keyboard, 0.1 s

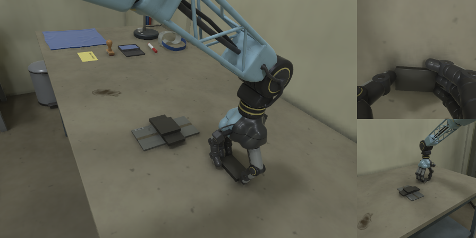R 191 462 448, -1 100 1, -51 -2 86, 74, tips 0 -50 175, 30 24 175, 0 46 178, -30 46 178. Camera 1315, 5 58 81, 100 -9 0

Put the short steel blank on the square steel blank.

> a1 r12 w1 x15
